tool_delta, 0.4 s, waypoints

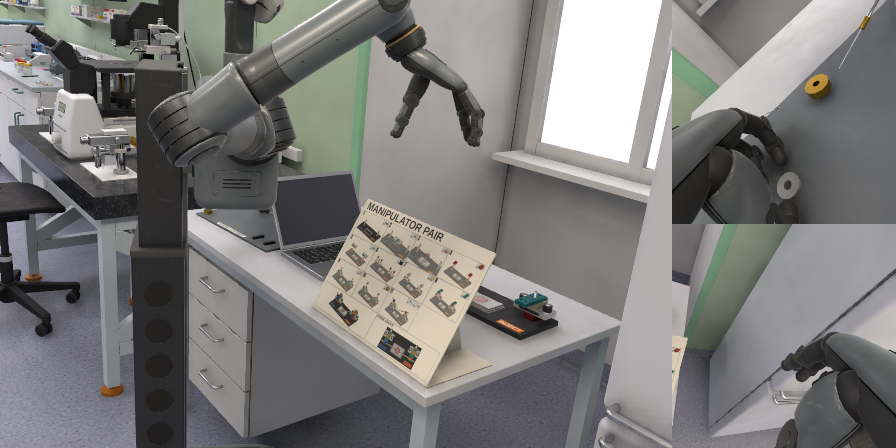R 170 184 1072, 0 100 0, 100 0 0, 96, tips 17 -13 122, 29 106 123, 6 107 125, -18 107 121. L -171 708 2258, -1 100 0, -85 0 -52, 19, tips 17 -22 108, 26 -71 109, 6 -44 75, -13 -40 67. Base. Camera 715, 2 31 95, 100 -7 0

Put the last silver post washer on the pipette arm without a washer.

R500500500t500500500i500500500m500500500r500500500 L500500500500501499485t500488500i499511500m500500500r500500500 B500500500
